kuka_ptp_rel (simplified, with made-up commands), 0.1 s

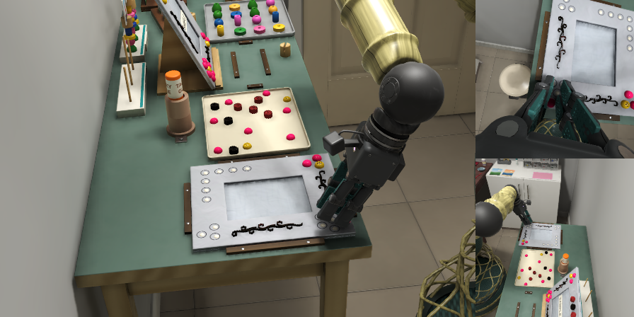R joints 121 -1 83 122 90 78 -65, 446 258 861, 42 5 -91, 13 -99 0, 15. Torso joints 422. Camera 409 1018 1510, 20 -79 -58, -98 -20 -6

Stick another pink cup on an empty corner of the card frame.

PTP_REL {A1 0.00, A2 0.02, A3 -0.03, A4 0.10, A5 -0.05, A6 -0.03, A7 0.09}
GRIP(13.5)
